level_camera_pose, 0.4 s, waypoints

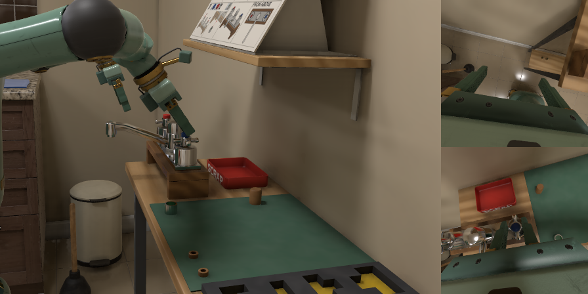R -65 238 1063, 55 82 18, 30 1 -95, 29. L -278 266 1476, 33 94 10, 29 0 -96, 110. Base. Camera 385, 1 25 97, 100 -4 0
R484560516555582518530501405029 L430566619533594510529500404110 B500500500

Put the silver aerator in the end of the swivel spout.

R483555510554581521536500407029
